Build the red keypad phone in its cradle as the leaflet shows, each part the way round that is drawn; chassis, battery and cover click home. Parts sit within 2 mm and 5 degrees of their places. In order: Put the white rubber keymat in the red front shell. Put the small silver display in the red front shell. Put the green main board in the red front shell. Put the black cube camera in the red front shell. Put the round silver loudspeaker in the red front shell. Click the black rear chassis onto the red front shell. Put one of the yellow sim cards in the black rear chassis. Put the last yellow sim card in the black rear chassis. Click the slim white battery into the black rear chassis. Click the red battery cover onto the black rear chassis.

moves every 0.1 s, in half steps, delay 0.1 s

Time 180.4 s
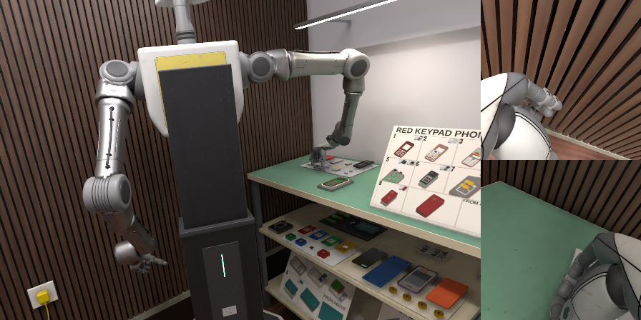C514 R585617618477597489445497583002t517537622i519563623m507547574r489544566e610497557 L392678533557566549581464454104t509510633i525388635m506387635r489387631e401567448

R498504500
hold
Rt500502500i500498500
Rt500501500i500499500
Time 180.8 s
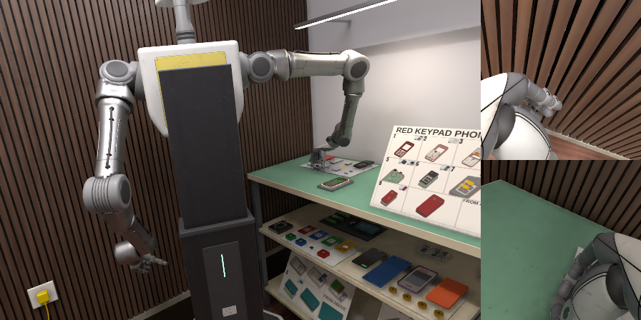C514 R585618618477597489445497583002t517537622i519563623m507547574r489544566e610498558 L392678533557566549581464454104t509510633i525388635m506387635r489387631e401567448

Rt500499500i500501500
hold
Rt500498500i500502500
Rt499495500i499505500m500500502r500499502
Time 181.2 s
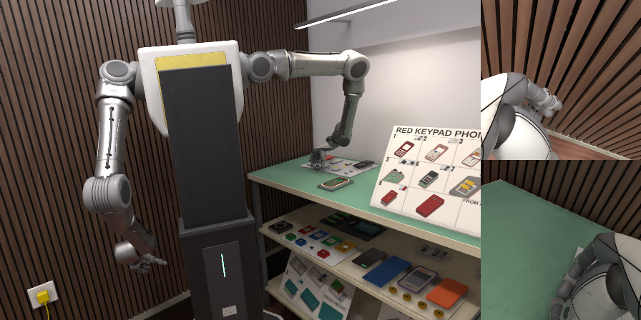C514 R585618618477597489445497583002t517537622i519564624m507547574r489544566e610498557 L392678533557566549581464454104t509510633i525388635m506387635r489387631e401567448

Rt499495500i499506500r500499504
Ri499505500m500500502
Rm500500502r500500503
Rt500499500m500500502
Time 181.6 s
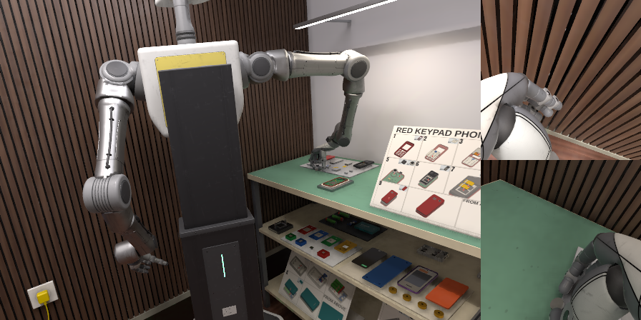C514 R585618618477597489445497583010t517532622i518570624m507547576r489543569e610498557 L392678533557566549581464454104t509510633i525388635m506387635r489387631e401567448

Rm500500502
Rm500500502
Rm500500502
Rm500500502
hold
R498498498500502500500
R492498493500510498500
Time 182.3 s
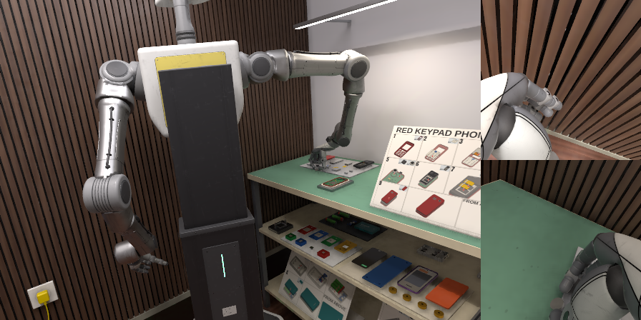C514 R585618618477597489445497583011t516531622i518571624m507547580r489543571e610498557 L392678533557566549581464454104t509510633i525388635m506387635r489387631e401567448

R485498489502516496500
R483500483502516496500
R485500479500514496500
R492502477
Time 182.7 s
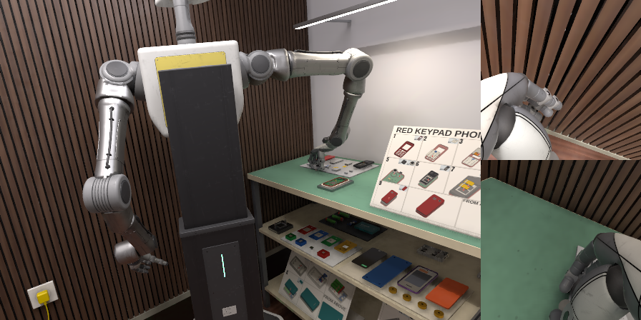C514 R583618616478597492454497589012t516531622i518571624m507547580r489543571e611498553 L392678533557566549581464454104t509510633i525388635m506387635r489387631e401567448

R500504478500504498500
R505506480
R507506484
R507504492
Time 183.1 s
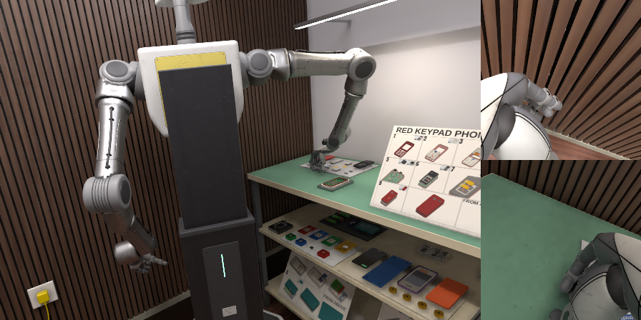C514 R583620611479597492456498590012t516531622i518571624m507547580r489543571e612498547 L392678533557566549581464454104t509510633i525388635m506387635r489387631e401567448

R506500500
R504498502
R504498502
R504500502
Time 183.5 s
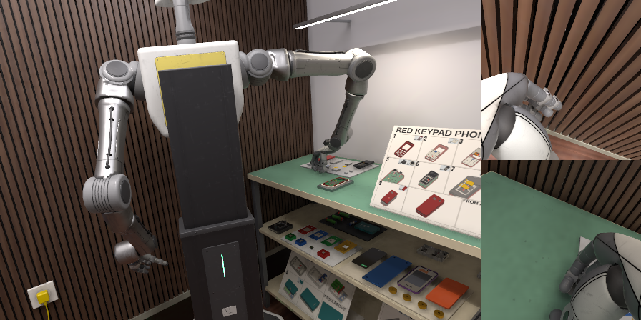C514 R585620611479597492456498590012t516531622i518571624m507547580r489543571e612498547 L392678533557566549581464454104t509510633i525388635m506387635r489387631e401567448

R504500504
hold
hold
hold
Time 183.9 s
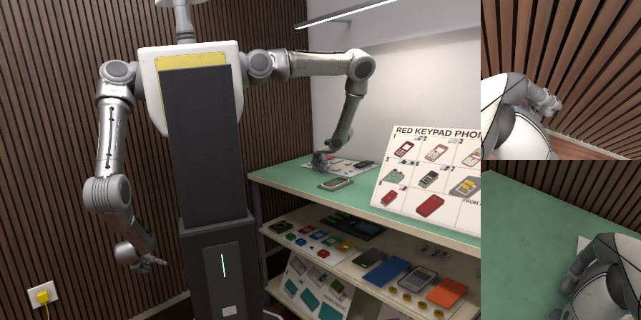C514 R586620612479597492456498590011t517531622i518571624m507547580r489543571e611498548 L392678533557566549581464454104t509510633i525388635m506387635r489387631e401567448

hold
R500500500t500499501
hold
R502500500
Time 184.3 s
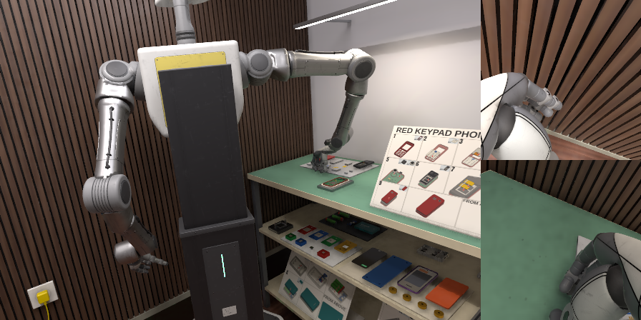C514 R586620612479597492456498590011t517531622i518571624m507547580r489543571e611499548 L392678533557566549581464454104t509510633i525388635m506387635r489387631e401567448

hold
hold
R500500500
Rt500498501
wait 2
R496494498
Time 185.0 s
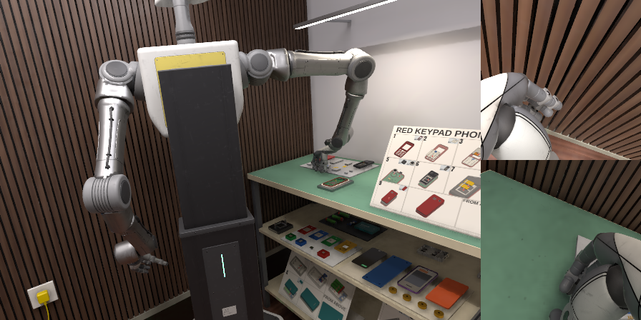C514 R586620612479597492456498590011t517531622i518571624m507547580r489543571e611498549 L392678533557566549581464454104t509510633i525388635m506387635r489387631e401567448

R494488496t500497501
R494478498t500499500
R500474504500504500500t500503499i500498500
R505476514502510498500t501507499i501495500
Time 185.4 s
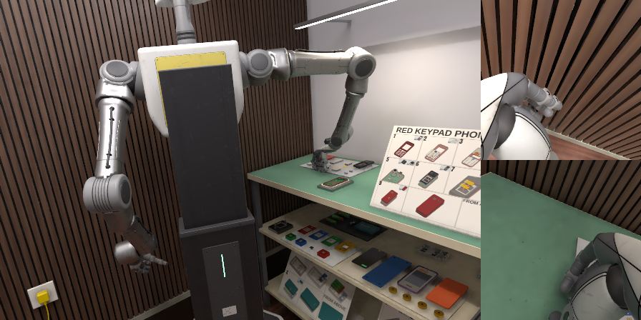C514 R586618611479597492456498590013t516529623i518571624m507547580r489543571e612496548 L392678533557566549581464454104t509510633i525388635m506387635r489387631e401567448

R513486521502514496500
R521496522502512498500t501505500i501495500
R525504520t500503499i500497499
R517512515t501510497i502490496m500500498r500500498
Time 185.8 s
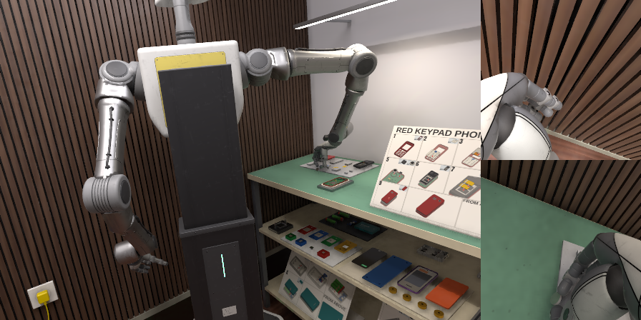C514 R588615615479598495464497593004t517536622i519566624m507547580r489543571e612495546 L392678533557566549581464454104t509510633i525388635m506387635r489387631e401567448

R505516508t500501500i500499500m500501500r500500501
R498512500t500506498i501494497m500500499r500500499
R494506496t499496502i498504502m500500502r500500501
R492500493i499502501r500500501
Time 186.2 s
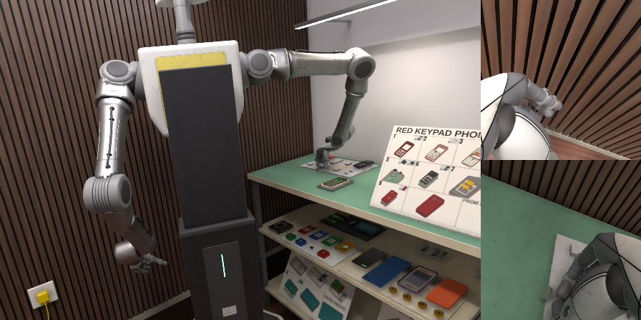C514 R591618617479598495464497593000t518541621i520561622m507547579r489543571e611498548 L392678533557566549581464454104t509510633i525388635m506387635r489387631e401567448

R490498493r500500501
R490496495i500501501
R490496495
R490496495
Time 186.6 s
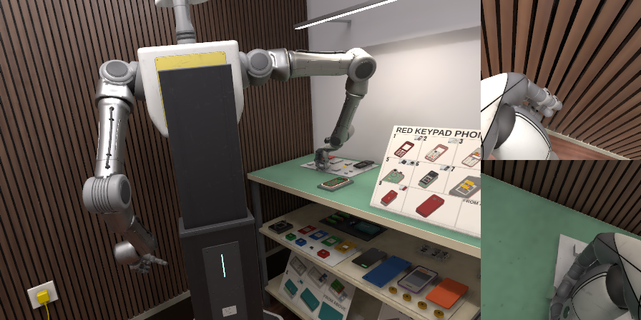C514 R589618616479598495464497593001t518538622i519563623m507547580r489543571e612498547 L392678533557566549581464454104t509510633i525388635m506387635r489387631e401567448

R492496495
R492496493
R490496493
R488496495
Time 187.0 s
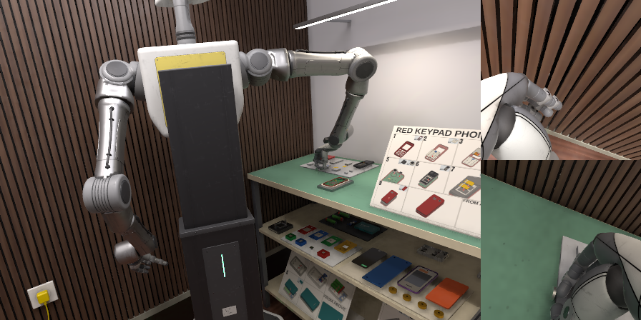C514 R588618615479598495464497593001t518538622i519563624m507547581r489543571e612498545 L392678533557566549581464454104t509510633i525388635m506387635r489387631e401567448

R490498493
hold
R496500498
hold
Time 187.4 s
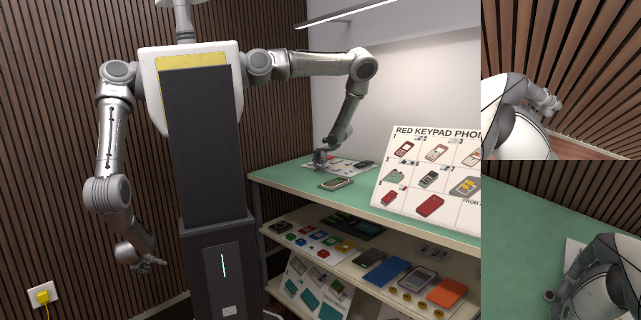C514 R587618614479598495464497593001t518538622i519563624m507547581r489543571e612499544 L392678533557566549581464454104t509510633i525388635m506387635r489387631e401567448

hold
R490498501500498498500t500499500i500502500
R484498503t499495500i499505500
R480498505500498496500t499494500i499506500
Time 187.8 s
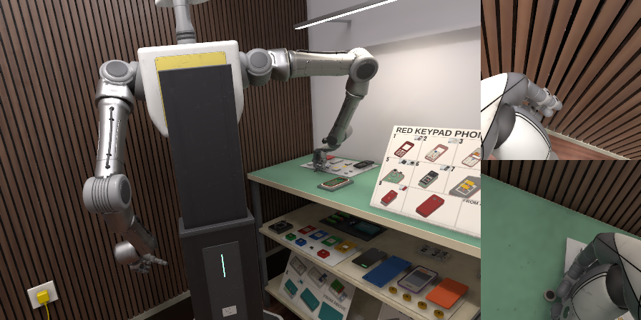C514 R586618614480598495464497593001t518538622i519564624m507547581r489543571e612499543 L392678533557566549581464454104t509510633i525388635m506387635r489387631e401567448

R482498503500498496500
R488502501500498498500
R492506501
R496508502
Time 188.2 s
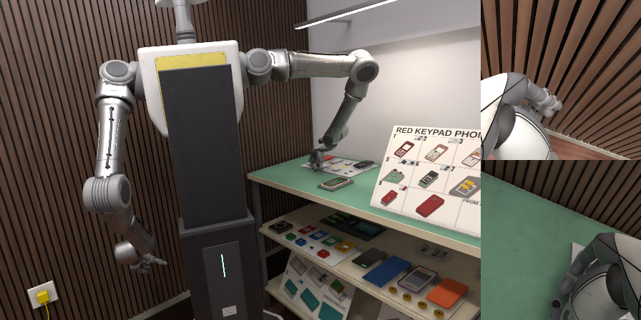C514 R583618615482598495462498593010t517532622i518569624m507547581r489543571e612501542 L392678533557566549581464454104t509510633i525388635m506387635r489387631e401567448

R498508500
R498504498
hold
hold
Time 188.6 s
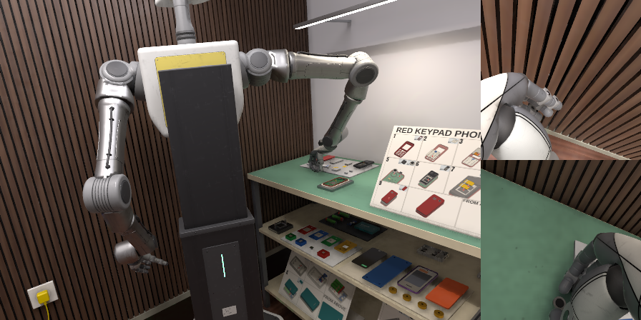C514 R583620615482598495462498592010t517532622i518569624m507547581r489543571e612503542 L392678533557566549581464454104t509510633i525388635m506387635r489387631e401567448

R500500498
R502502498
hold
R500500500
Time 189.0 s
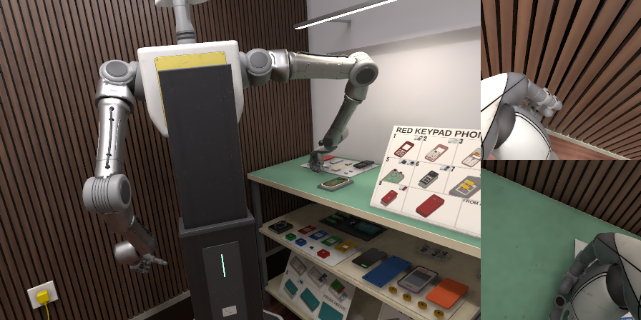C514 R583620615482598495462498592010t517532622i518569624m507547581r489543571e612503542 L392678533557566549581464454104t509510633i525388635m506387635r489387631e401567448

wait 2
Rt500503500i500496500
Rt501505500i501495500
hold
Rt501505500i501495500
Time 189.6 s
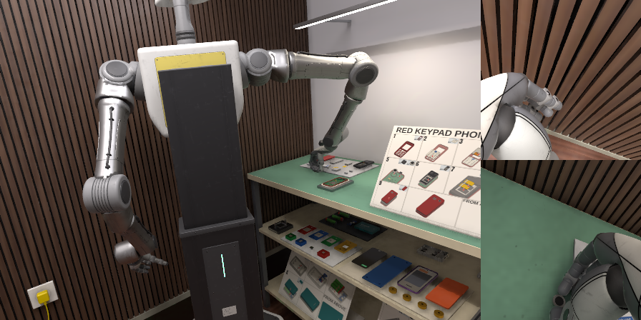C514 R583620615482598495462498592005t517535622i519566624m507547580r489543571e612503542 L392678533557566549581464454104t509510633i525388635m506387635r489387631e401567448

Rt501505500i500495500
Rt500500501i499500500
Rt500503499i500497498m500500498r500500499
R498498500m500500497r500500497
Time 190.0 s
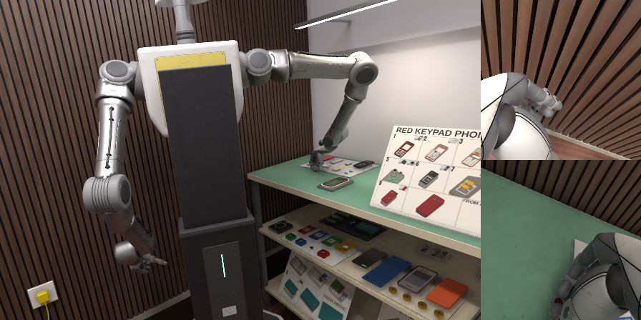C514 R583620615482598495462498592002t517537623i519564624m507547580r489543571e612503542 L392678533557566549581464454104t509510633i525388635m506387635r489387631e401567448

R498492500t500504499m500500496
R498486500t500503499m500500496r500500497
R498484500t500503499r500501497
R498488498t500503499
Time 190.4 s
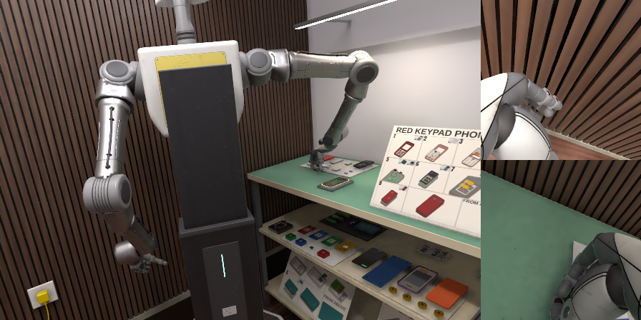C514 R583618615482598495462498592001t518538622i519563623m507547576r489544568e612502542 L392678533557566549581464454104t509510633i525388635m506387635r489387631e401567448

Rt500503499i500497500m500500499
Rt500503499
hold
hold
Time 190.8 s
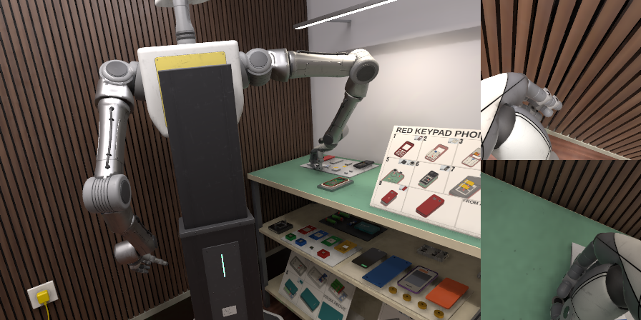C514 R583618615482598495462498592001t518538622i519563624m507547574r489544566e612501542 L392678533557566549581464454104t509510633i525388635m506387635r489387631e401567448

R501498486502506500500
R504498470502514500500
R510500451500520500500
R514498443500524498500
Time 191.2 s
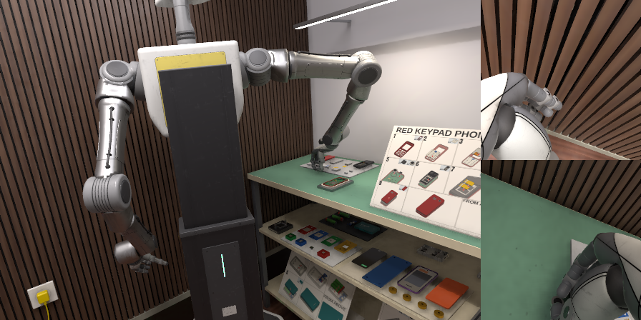C514 R584617611481598497468497595001t518538622i519563624m507547574r489544566e612503535 L392678533557566549581464454104t509510633i525388635m506387635r489387631e401567448

R517498437500528498500
R519500437500528500500
R516500439500528500500
R514500443500526500500
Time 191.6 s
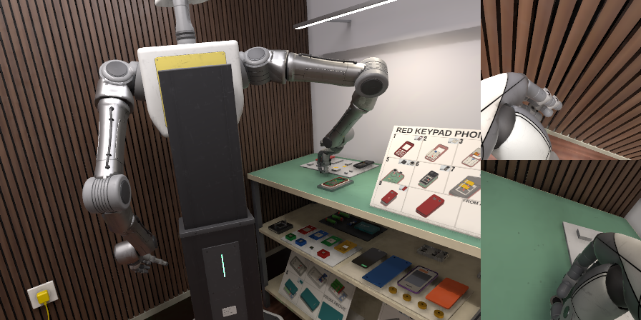C514 R588617599481598500486497599000t518538622i519563624m507547574r489544566e608511511 L392678533557566549581464454104t509510633i525388635m506387635r489387631e401567448

R512498449502522498500
R509498461502518498500i500497499
R504498478t500502500i500498499
Rt500500501i500499501m499500506r500499505
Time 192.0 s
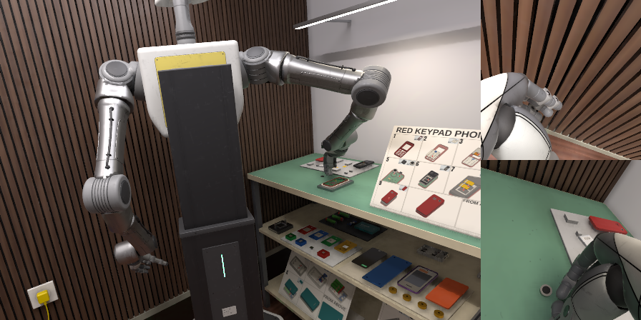C514 R591617589482598504502496600000t518540622i519560623m507547574r489544566e600517493 L392678533557566549581464454104t509510633i525388635m506387635r489387631e401567448

Rt500503501i500497501
R498500504498500500500t500504501i500496501
Rt501505500i501495499m500501502
Rt501503499i501496498m500501500
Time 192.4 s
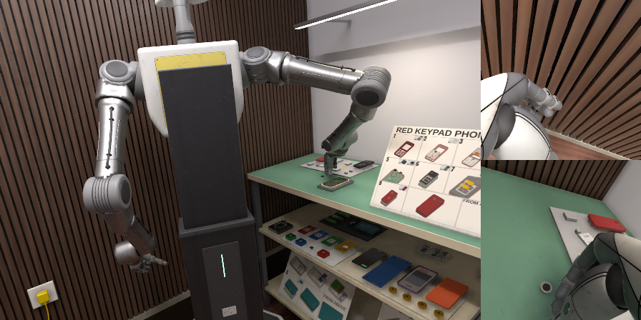C514 R591617589482598503502497600000t518543623i519558625m506546580r489543571e600517491 L392678533557566549581464454104t509510633i525388635m506387635r489387631e401567448

Rt501503499i501495498m500501498r500500498
Rm500500497r500500497
R498500502t500503499m500500497
Rm500500497r500501498
hold
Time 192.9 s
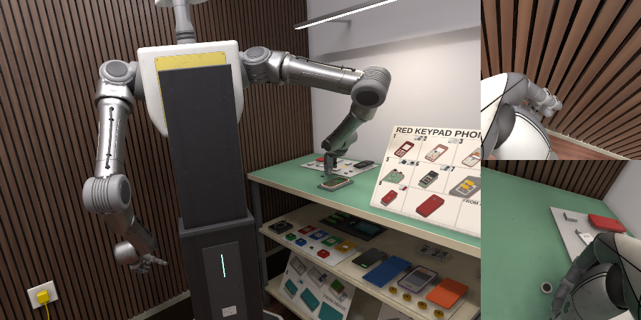C514 R591617589482598503502497600000t519544623i520556624m507547577r489544568e600517492 L392678533557566549581464454104t509510633i525388635m506387635r489387631e401567448

hold
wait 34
R491498507
R485498513t500501499i500499499m500500501
R485498515t499495499i499506499m500500502r500499502
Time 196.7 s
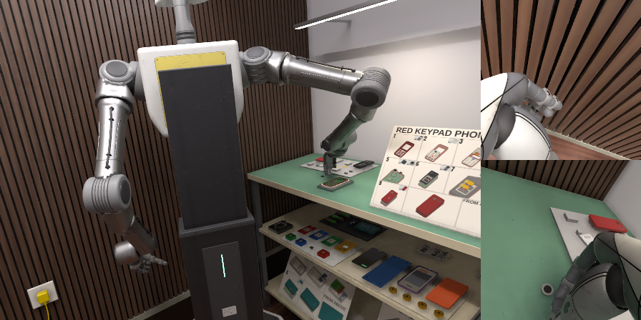C514 R590617590482598503502497600000t519544623i520556624m507547575r489544567e600518492 L392678533557566549581464454104t509510633i525388635m506387635r489387631e401567448

R485500513500500502500t498489500i498512499r500499504
R485502513499500508500t498489500i498512500m500500502
R487502513501500510500m500500502
R491502511501500510500m500500502
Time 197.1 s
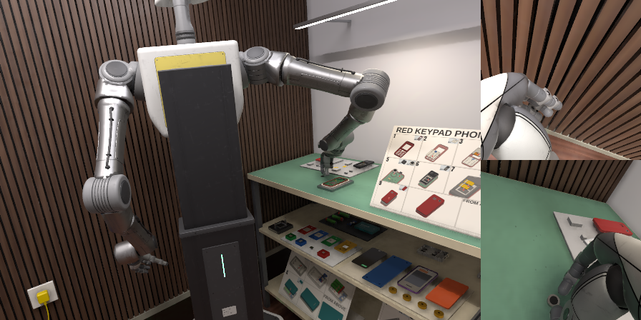C514 R587617592479598503502497600008t517534622i518568624m507547578r489543571e600519494 L392678533557566549581464454104t509510633i525388635m506387635r489387631e401567448

R493504508500500506500i500501500m500500502
R494506504t500499500
R496508502
hold
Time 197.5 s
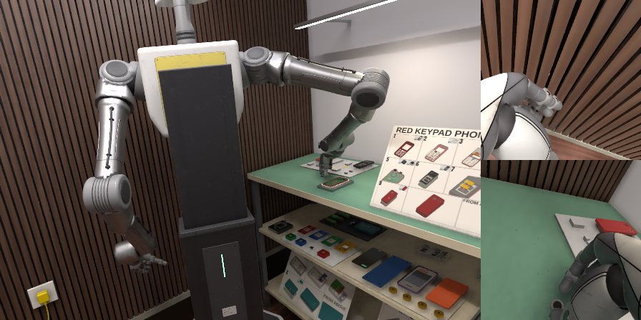C514 R586619594475597503502497600010t517532622i518570624m507547580r489543571e602519497 L392678533557566549581464454104t509510633i525388635m506387635r489387631e401567448

hold
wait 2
R498502498500500502500
hold
R498504498
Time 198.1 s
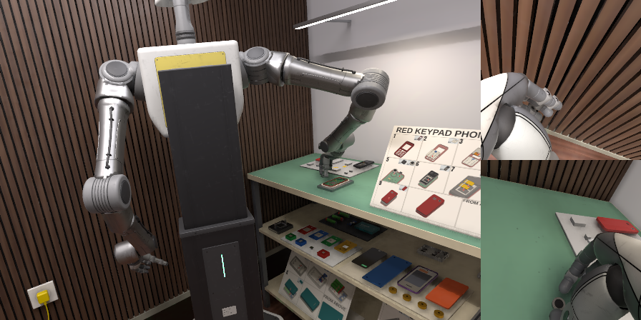C514 R586620593474597503502497600011t517532622i518570624m507547580r489543571e602519497 L392678533557566549581464454104t509510633i525388635m506387635r489387631e401567448

hold
R498502500
hold
R498500500
hold
Rt500501500i500498500
Rt501504500i501495500
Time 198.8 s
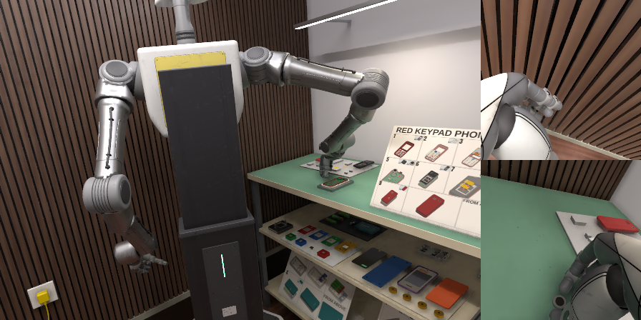C514 R586620593474596503502497600010t517532622i518570624m507547580r489543571e602519497 L392678533557566549581464454104t509510633i525388635m506387635r489387631e401567448

hold
Rt501504500i501495500
Rt501504500i500495500
Rt501504500i500495500
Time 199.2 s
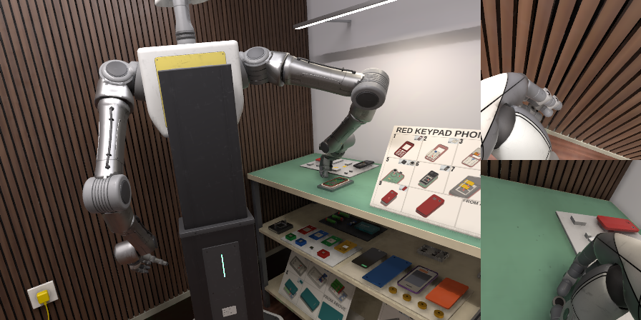C514 R586620593474596503502497600004t517536622i519564624m507547580r489543571e602519497 L392678533557566549581464454104t509510633i525388635m506387635r489387631e401567448

Rt500499500i499500500
Rt500502499i500497498m500500499r500500499
R498496500m500500497r500500497
R498492500t500503500
R498488502m500500497r500500497
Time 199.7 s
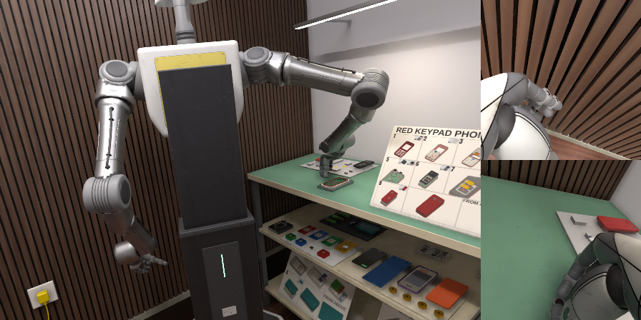C514 R586620593474596503502497600002t517537622i519563623m507547579r489544570e602519497 L392678533557566549581464454104t509510633i525388635m506387635r489387631e401567448

R498486502t500503499m500500497r500501498
R498490502i500498500r500501498
hold
hold
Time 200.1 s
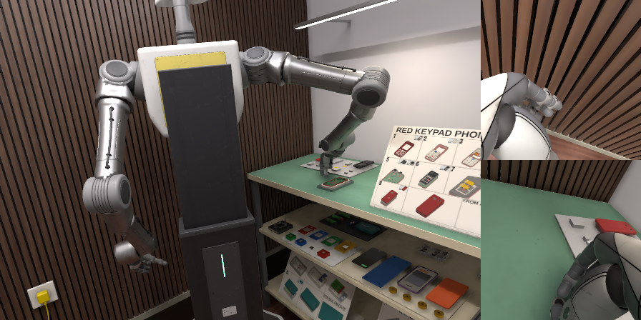C514 R586618593474597503502497600002t517537622i519563624m507547575r489544567e602517497 L392678533557566549581464454104t509510633i525388635m506387635r489387631e401567448

R505496482
R515494465
R517494455
R515496459
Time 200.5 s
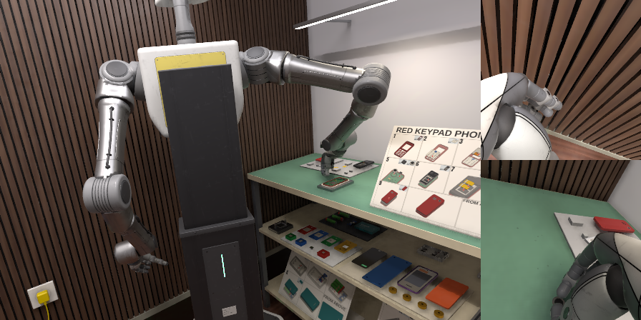C514 R587617590474597503502497600002t518537622i519563624m507547574r489545566e602514495 L392678533557566549581464454104t509510633i525388635m506387635r489387631e401567448

R510496475
hold
R498500500498498500500
R498500502
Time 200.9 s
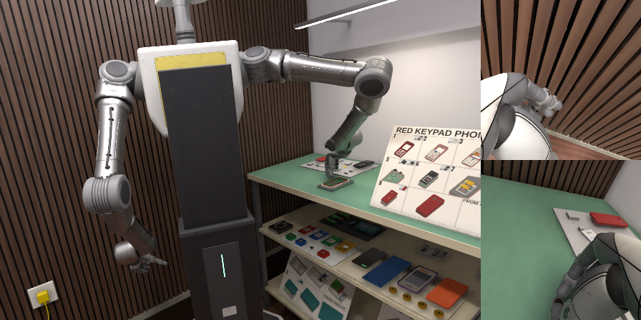C514 R590617584474596504502497600002t518537622i519563624m507547574r489545566e602510493 L392678533557566549581464454104t509510633i525388635m506387635r489387631e401567448

hold
R500496498
R505486486
R514476471500502498500
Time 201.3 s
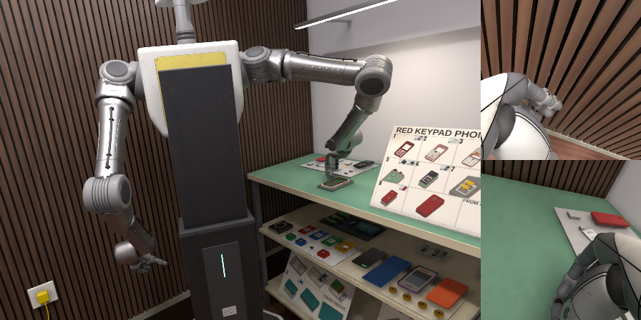C514 R590617584474596503501498600002t518537622i519563624m507547574r489545566e603509494 L392678533557566549581464454104t509510633i525388635m506387635r489387631e401567448

R517476457501502490500
R520486449501502480500
R520492451500504476500e433544401
R515496457500504478500e426556409
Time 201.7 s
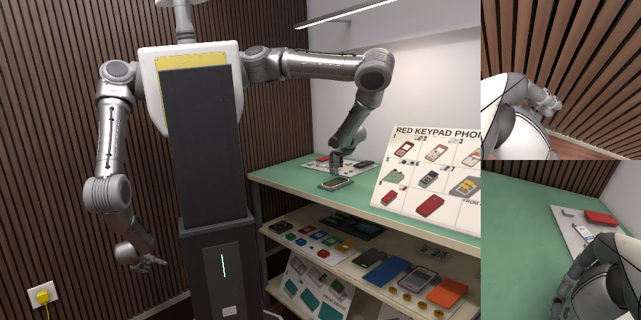C514 R594613575481598503502497600001t518538622i519563624m507547574r489545566e599506485 L392678533557566549581464454104t509510633i525388635m506387635r489387631e401567448

R511500463499502486500e440544436
R510502473e461526461
R505502486e479516482
Re492506493
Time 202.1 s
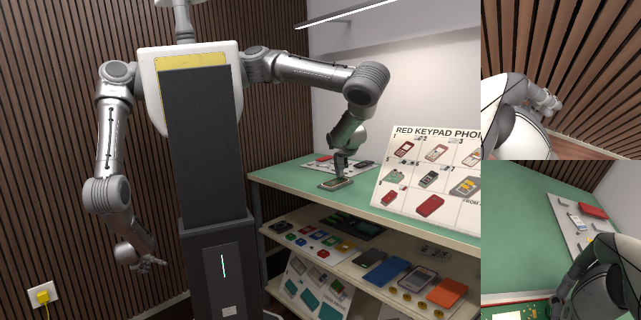C514 R598613567491600504504497600001t518538622i519563624m507547574r489545566e587514470 L392678533557566549581464454104t509510633i525388635m506387635r489387631e401567448

Ri501497498
hold
R500498502t500501500i500498499
R502502500t500501500i500499500
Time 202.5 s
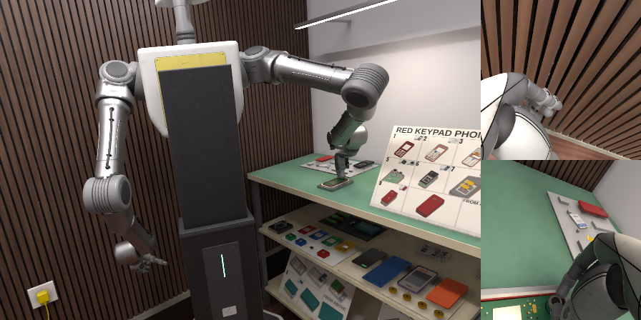C514 R598613567491600503504497600001t518537622i519562624m507547574r489545566e586515469 L392678533557566549581464454104t509510633i525388635m506387635r489387631e401567448

R504506498t500500499i500501501
R504506500t500499500
Ri500502500
Rt499496501i499505500m500500502r500500502
